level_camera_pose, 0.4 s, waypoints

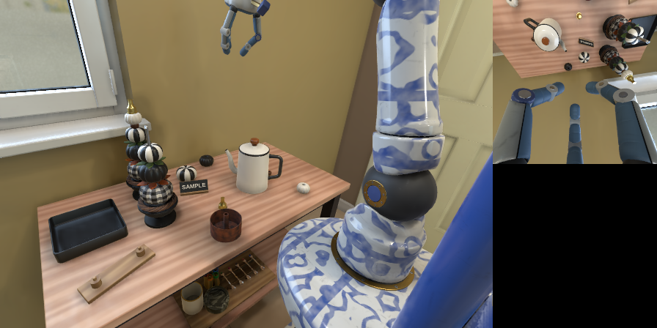R -34 31 719, -23 96 19, -97 -22 -4, 39, tips 0 -27 146, 24 14 146, -23 14 147. Base. Camera 1258, 2 47 88, 100 -4 0
R492508430477596519403478496039t500500500i500500500m500500500 B500500500

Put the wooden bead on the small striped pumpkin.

R520519457482597518403486478039
